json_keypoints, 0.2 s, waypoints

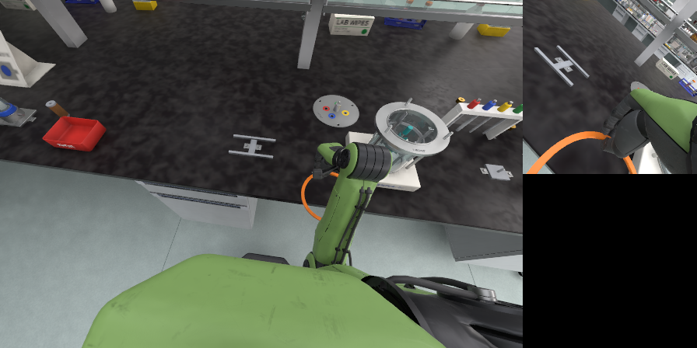R 427 -130 918, -4 -4 -100, 98 19 -5, 2, tips 14 36 125, 24 52 125, 6 54 125, -10 43 55. Base. Camera 115 8 1424, 48 6 -87, 13 -99 0
{"arm": {"points": [431.7, -124.8, 1037.9, 416.1, -132.3, 918.6, 438.0, -128.0, 917.6], "thumb": [14.4, 35.5, 124.7], "index": [23.9, 51.6, 125.1], "middle": [6.2, 54.2, 125.2], "ring": [-9.9, 42.9, 55.5]}, "base": [0.0, 0.0, 0.000]}

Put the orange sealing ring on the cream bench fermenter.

{"arm": {"points": [524.4, -133.1, 1077.9, 509.1, -140.2, 958.6, 528.6, -136.0, 957.6], "thumb": [20.4, 54.5, 117.7], "index": [20.3, 38.8, 119.2], "middle": [5.8, 48.8, 122.7], "ring": [-9.8, 42.1, 56.0]}}
